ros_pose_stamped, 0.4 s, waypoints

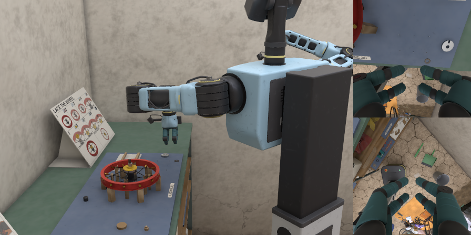R 332 -341 333, 0 0 -100, 1 -100 0, 13, tips 19 -14 131, 19 15 131, -19 15 131, -19 -14 131. L 507 71 108, -6 -1 -100, 77 -63 -4, 24, tips 19 21 108, 19 -20 108, -19 -19 107, -19 20 107. Base. Camera -688 904 683, 77 -56 -30, -59 -81 -2
right_pose: {position: {x: 0.3324, y: -0.3411, z: 0.3328}, orientation: {x: -1.000, y: -0.003, z: 0.001, w: 0.000}}
right_gripper: {position: 0.0128}
right_thumb: {thumb_x: 0.0190, thumb_y: -0.0144, thumb_z: 0.1307}
right_index: {index_x: 0.0186, index_y: 0.0145, index_z: 0.1310}
right_middle: {middle_x: -0.0186, middle_y: 0.0147, middle_z: 0.1306}
right_ring: {ring_x: -0.0186, ring_y: -0.0140, ring_z: 0.1307}
left_pose: {position: {x: 0.5066, y: 0.0714, z: 0.1084}, orientation: {x: -0.903, y: -0.429, z: 0.031, w: 0.009}}
left_gripper: {position: 0.0241}
left_thumb: {thumb_x: 0.0188, thumb_y: 0.0205, thumb_z: 0.1075}
left_index: {index_x: 0.0186, index_y: -0.0198, index_z: 0.1076}
left_middle: {middle_x: -0.0186, middle_y: -0.0192, middle_z: 0.1072}
left_ring: {ring_x: -0.0186, ring_y: 0.0196, ring_z: 0.1071}
base: {forward: 0.0000, left: 0.0000, turn_left: 0.000}

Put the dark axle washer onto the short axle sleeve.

right_pose: {position: {x: 0.3323, y: -0.3406, z: 0.3330}, orientation: {x: -1.000, y: -0.003, z: 0.001, w: 0.000}}
right_thumb: {thumb_x: 0.0191, thumb_y: -0.0137, thumb_z: 0.1308}
right_index: {index_x: 0.0186, index_y: 0.0141, index_z: 0.1310}
right_middle: {middle_x: -0.0186, middle_y: 0.0138, middle_z: 0.1305}
left_pose: {position: {x: 0.5182, y: 0.0195, z: 0.0584}, orientation: {x: -0.985, y: -0.169, z: 0.034, w: -0.006}}
left_gripper: {position: 0.0309}
left_thumb: {thumb_x: 0.0188, thumb_y: 0.0237, thumb_z: 0.1092}
left_index: {index_x: 0.0186, index_y: -0.0231, index_z: 0.1090}
left_middle: {middle_x: -0.0186, middle_y: -0.0235, middle_z: 0.1087}
left_ring: {ring_x: -0.0186, ring_y: 0.0225, ring_z: 0.1086}
